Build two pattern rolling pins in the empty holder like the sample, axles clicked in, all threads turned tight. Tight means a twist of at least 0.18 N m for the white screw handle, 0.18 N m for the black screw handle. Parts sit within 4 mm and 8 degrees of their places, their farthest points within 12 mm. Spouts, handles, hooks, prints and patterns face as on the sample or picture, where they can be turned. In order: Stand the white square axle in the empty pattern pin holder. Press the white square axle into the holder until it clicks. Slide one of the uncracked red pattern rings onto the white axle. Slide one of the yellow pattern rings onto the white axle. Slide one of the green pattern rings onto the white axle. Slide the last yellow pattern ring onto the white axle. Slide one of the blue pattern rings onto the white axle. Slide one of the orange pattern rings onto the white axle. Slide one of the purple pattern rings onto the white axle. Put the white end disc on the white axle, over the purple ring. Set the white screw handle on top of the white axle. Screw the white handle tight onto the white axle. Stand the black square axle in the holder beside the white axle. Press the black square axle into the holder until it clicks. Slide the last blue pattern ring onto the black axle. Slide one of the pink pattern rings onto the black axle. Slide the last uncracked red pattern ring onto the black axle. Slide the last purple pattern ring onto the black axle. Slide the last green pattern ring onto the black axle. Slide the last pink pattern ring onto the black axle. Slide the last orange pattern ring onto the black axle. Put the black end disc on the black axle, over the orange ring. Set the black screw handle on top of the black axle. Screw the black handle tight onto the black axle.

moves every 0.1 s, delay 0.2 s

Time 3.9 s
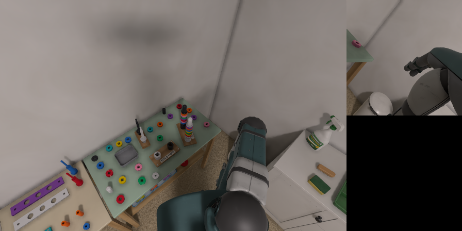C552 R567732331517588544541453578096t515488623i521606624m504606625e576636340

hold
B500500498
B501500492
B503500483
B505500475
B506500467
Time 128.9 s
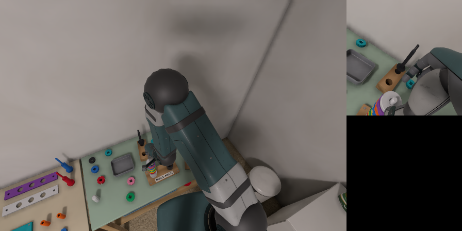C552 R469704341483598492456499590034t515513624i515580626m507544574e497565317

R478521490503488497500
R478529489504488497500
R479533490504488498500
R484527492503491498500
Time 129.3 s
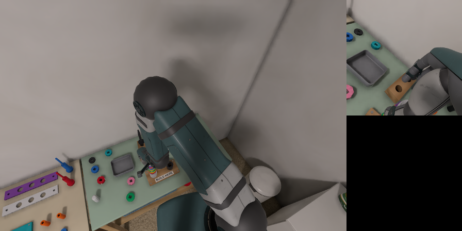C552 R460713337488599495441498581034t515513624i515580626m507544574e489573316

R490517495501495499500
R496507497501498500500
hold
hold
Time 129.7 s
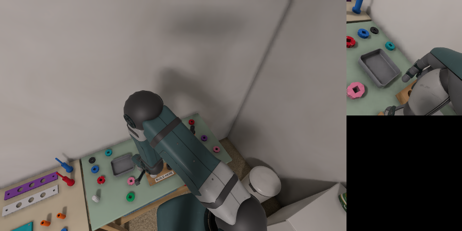C552 R456721334491600497434496575034t515513624i515580626m507544574e483582317

hold
Rt500499500i500501500m500500501
Rt500494501i502508501m499501512
Rt500485501i505514501m498512533
Rt500479499i506521499m499541546
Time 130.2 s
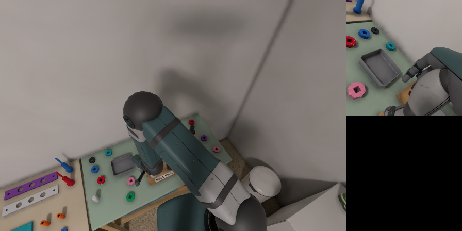C552 R456721334491600497434496575037t515512625i515583626m506543577e483582316

Rt500481498i506514499m501554538
Ri505510498m502549517
Ri503504499m501528502
hold
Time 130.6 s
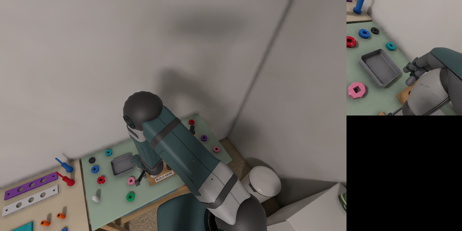C552 R456721334491600497434496575096t515489623i523604625m506599627e483582316

Rm500504499
hold
R496501498500498500500t500516501i500488501m500488500
R490503496502495499500
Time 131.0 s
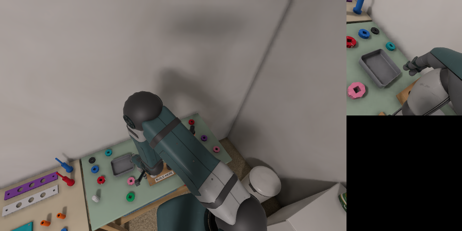C552 R456721334491600497434496575096t515488623i524605624m506606625e483582316

R479506491504489497500t500514501i500488500m500488500
R466511484506482496500t500512500i500490500m500488500
R456514478509477495500t500513500i500489500m500488500
R451515475510474495500t500512500i500489500m500488500
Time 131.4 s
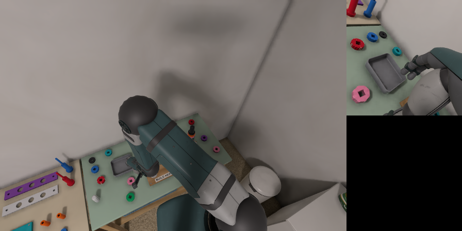C552 R447724330495600501422495562070t515506625i524590626m506591625e478585312

R449516473511474495500t500504500i500491500m500494500
R448516473511474496500t500502500i500495500m500495500
R448517473512475497500t500499500i500499500m500499500
R448518473512476497500t500505499i500498499m500497499
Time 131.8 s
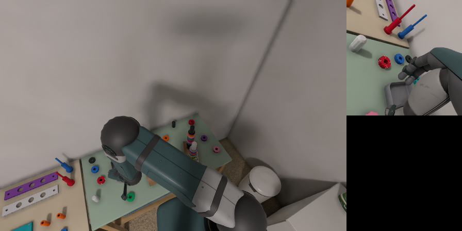C552 R425731320499599517404495526049t515515625i524578626m506580625e468593301

R450519473511477497500t500501500i500498500m500499500
R452520473511478498500t500505500i500496500m500497500
R459518477510482499500t500501500i500499500m500499500
R470514483507487499500t500499500i500501500
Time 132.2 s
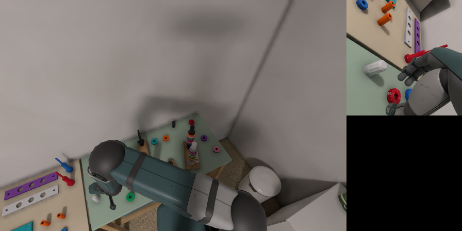C552 R403739310495594533400498490044t515518624i524575625m506577625e461605291

R481509489505492500500
R491504494502496501500
hold
R499499499500500500500
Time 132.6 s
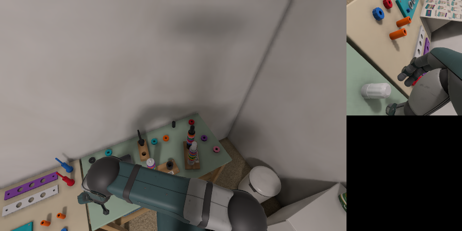C552 R394744305491591539403500476044t515518624i524576625m506577625e459613286

hold
hold
hold
R501507500
R501515499
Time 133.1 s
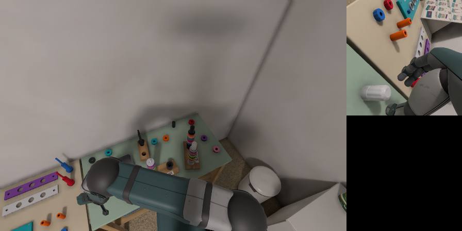C552 R394744305491591539403500476044t515517624i524576625m506577625e459613286

R501521499
R501523500
R501517500
R500508500
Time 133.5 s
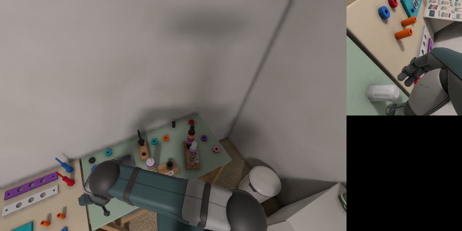C552 R394751305491592539403500476044t515517624i524576625m506577625e459621286

hold
hold
Rt500506500i500494500m500495500
Rt500512500i500488500m500489500
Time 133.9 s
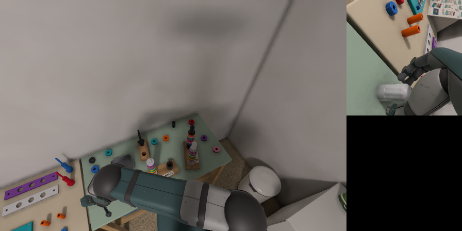C552 R394754305491591539403500476044t515518624i524576625m506577625e459623286

Rt500512500i500488500m500489500
Rt500502500i500499500m500499500
Rt500505499i499497499m500498499
Rt500509498i499495499m500497499
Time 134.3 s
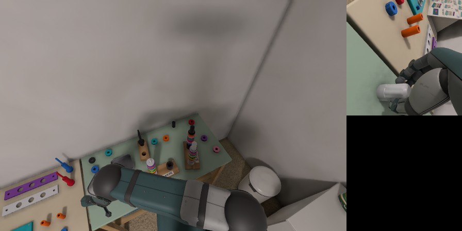C552 R394754305491591539403500476024t515527625i524566626m506567625e459623286

Rt501510498i499493499m500494499
Rt501508498
Rt501508498i499493498
Rt501509498m500497499
Rt501506499i500495499m500498500
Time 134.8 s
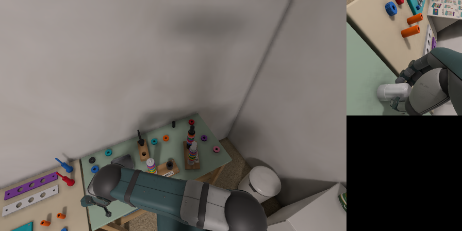C552 R394754305491591539403500476020t515530624i523565626m506564624e459623286

R501499500
R501494500m500499500
R502486501
R508474503500501500500
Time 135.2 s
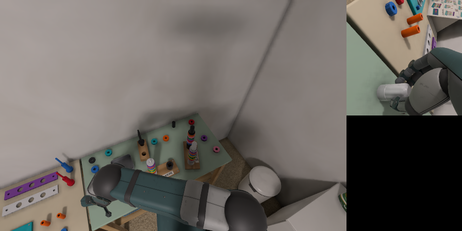C552 R394753305491591539403500476020t515530624i524565626m506564625e459622286

R516464507500502500500
R528464513500504500500
R538468518500506500500t502508498i499494498m500497499
R543470521500507500500t502509497
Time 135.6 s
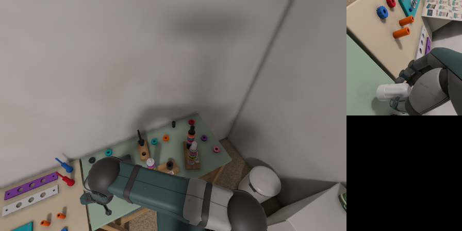C552 R399741307491591540402500478020t515530624i524565626m506565625e460606289

R544471522500507499500
R545472522500507499500i499494498
R545472522500508499500
R545472522500509500500
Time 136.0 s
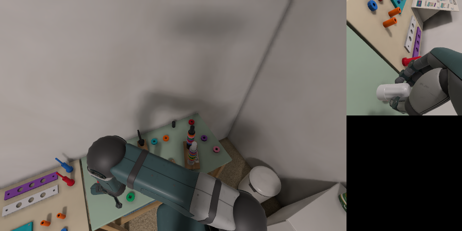C552 R417728315495591540401500488020t515530624i524565625m506564625e466590295

R545472522500509500500
R545472523500509499500
R545472523500510499500
R545472523500510500500
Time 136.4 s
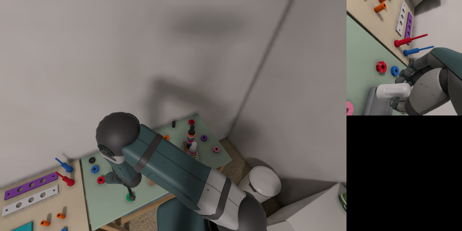C552 R437715324500592540400499501020t515530624i524565625m506564625e476577302

R545471522500510499500
R544472522500511499500
R543474522500511500500
R537481519500510500500
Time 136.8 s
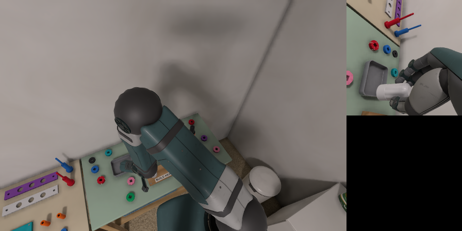C552 R456703333507592540401500517020t515530624i524565625m506564625e489564306

R529490515500508499500
R517502510t502507499i499494499
R508510505501502500500t502505499i499495499m500498499
R503508503
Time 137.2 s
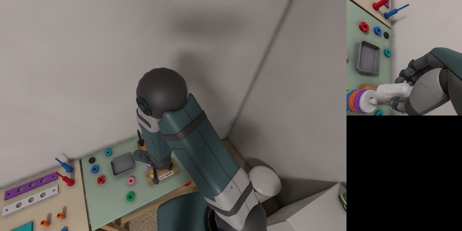C552 R470696339512592538405500530020t515530624i524565625m506564625e497559309

Rt501506499
hold
R500500500
R500501500
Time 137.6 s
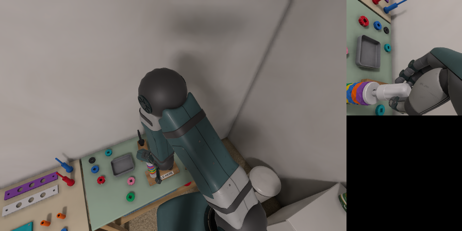C552 R471699340512591539405500531020t516529624i524565626m506564624e496561311

R500504500
R501507501
R500508501
R500507500
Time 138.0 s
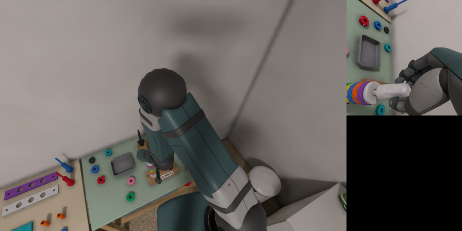C552 R471700340512591539405500531020t516529624i524565626m506564624e496563312

hold
hold
Rt501509498i499495499
R500502500i499494498m500498499
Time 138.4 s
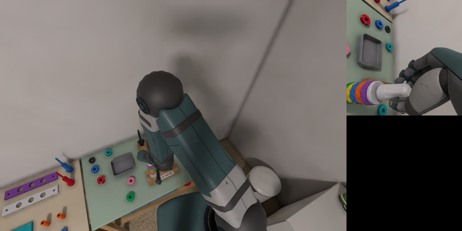C552 R471702341512591539405500531020t516529624i524564625m506564624e495564313

Rt501510497
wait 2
R500501500497503501500
R500500501493507502500
R500500502489513504500
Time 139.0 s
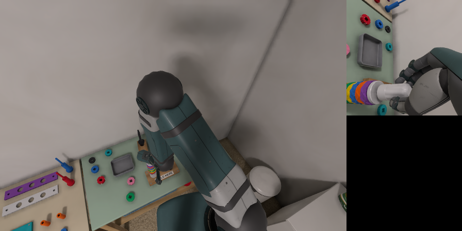C552 R471702341512592538405499531020t515530624i524564625m506563624e495564313

R500500503486519507500
R501500503486521508500t503508498i499495499
R501500503487522509500t504509498i499494499
R501500503488523510500
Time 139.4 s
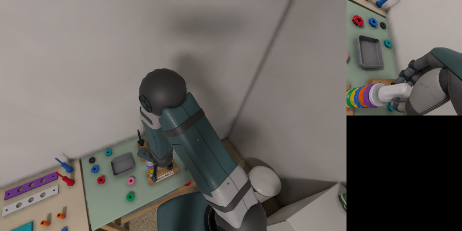C552 R471702341511598519415500552019t514530624i524564625m506564624e497562313

R502500502489523511500
R502500502490523512500
R502500502491523513500
R503501501492523514500
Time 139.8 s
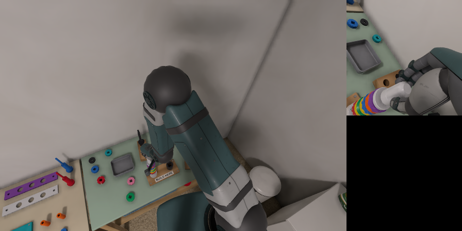C552 R471702341498600499437500578019t514530624i524564626m506563624e499562315

R503501501493523515500
R503501500494522516500
R503501500496520516500
R502501500497515513500
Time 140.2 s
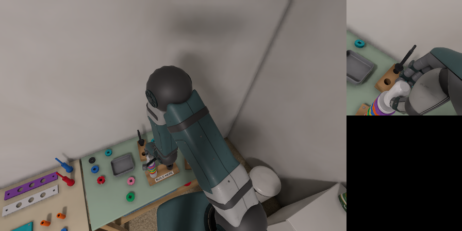C552 R472702341471595491472500596019t515530624i524564626m506563624e499565318

R501501500499509509500t504508498i499495498
R501500500500505505500t503507499i499496499m500499501
Rt503508498i499495498m500499500
R500500500500500500500t503509498
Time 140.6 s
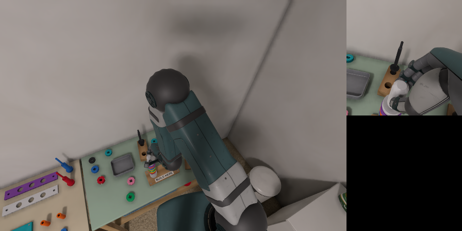C552 R472703341457590494487500599020t515529624i524564625m506563624e498569320

Rt503507499i499495499
hold
hold
Rt501504499i500498499
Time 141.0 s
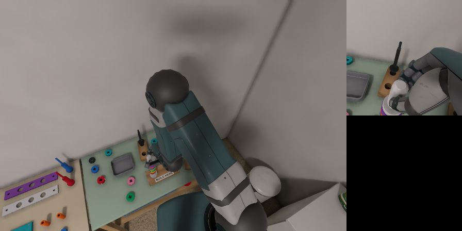C552 R472703341457590494487500599020t516529624i523564626m506563624e498569321

Rt500500499i500500499m500500501
Rt500498500i500502500m500502500
Rt500496500i500504500m500505500
Rt500490500i500511500m500512500
Rt500486500i500513500m500514501
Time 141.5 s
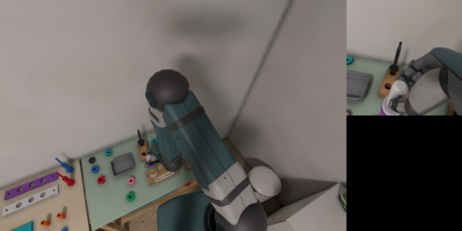C552 R472702341456590494487500599024t516527624i523566626m506565624e498569320

R500500500t500490500m500510501
hold
hold
hold
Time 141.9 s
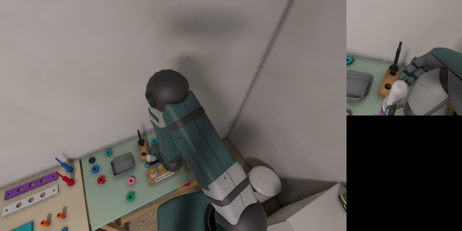C552 R472703341456590494487500599050t516514625i524579626m506579625e498569320

R500500500500498498500
R499500500502495495500
R498499500504488490500
R496499500506480484500
R495499500508471477500
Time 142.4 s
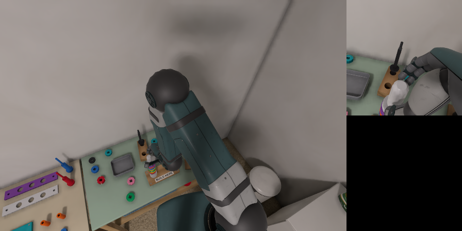C552 R472703341462592494481499598050t516514625i524579626m506579625e499567319

R495500499510462472500
R494500498511456470500
R494501497511452470500
R495502496511450472500
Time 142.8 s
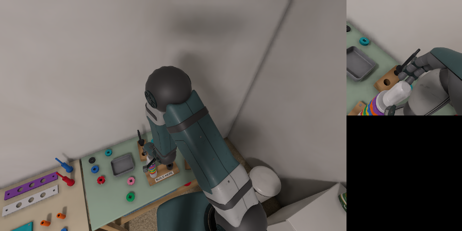C552 R471703341506600500430504572050t516514625i524579626m506579625e499562314

R496502495510448473500
R498502495509447474500
R499502495508447476500
R500503495506447478500
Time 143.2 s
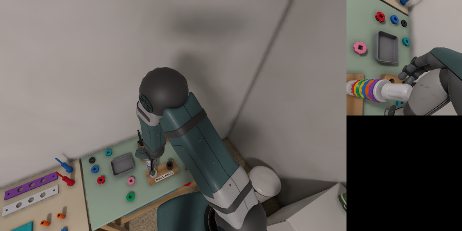C552 R471703341532590529405529515050t516514625i524579626m506579625e496561310

R502503496505446479500
R503502497504444480500
R504501498503443482500
R505501499501444484500
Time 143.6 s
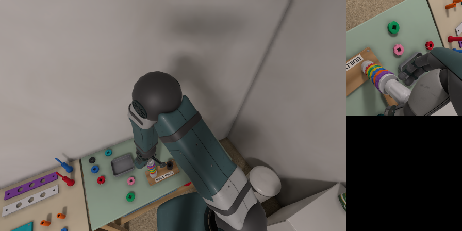C552 R471704340522576561437559450050t516514625i524579626m506579625e493562308

R505501501499445485500
R504501503497450487500
R504500503496457490500
R503500502496468494500
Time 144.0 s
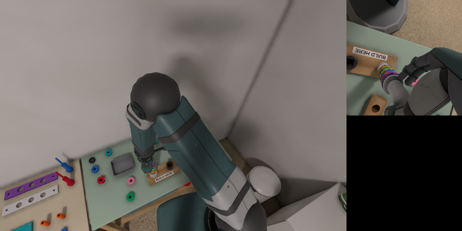C552 R471704340484575565509566426050t516514625i524579626m506579625e493562309

R501500502497479497500
R501500501499489498500
R501500500499496499500
Rt499514500i500488500m500488500
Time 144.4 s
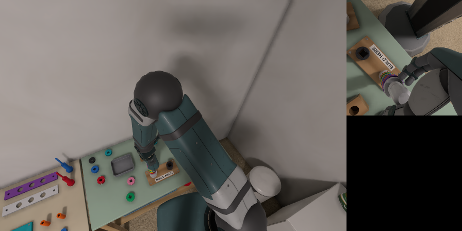C552 R471705340466580550545561434050t516514625i524579626m506579625e494562311

hold
Rt500513500i500487500m500488500
Rt500502499i500502499m500501499
Rt501506498i500502499m500500498
